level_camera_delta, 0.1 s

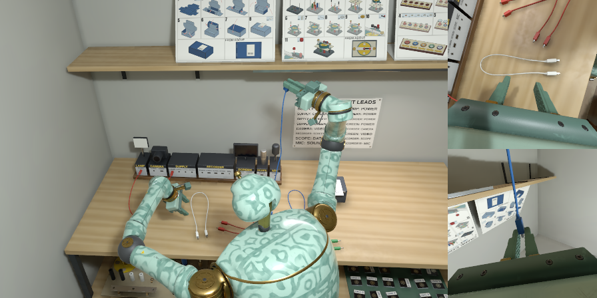R 199 572 1220, -69 -16 71, -72 11 -68, 11. L -216 1136 1220, 38 87 33, -2 36 -93, 50. Base. Camera 1262, -3 57 82, 100 4 0

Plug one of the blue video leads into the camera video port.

R500500500500500500489 L501500500 B500500500
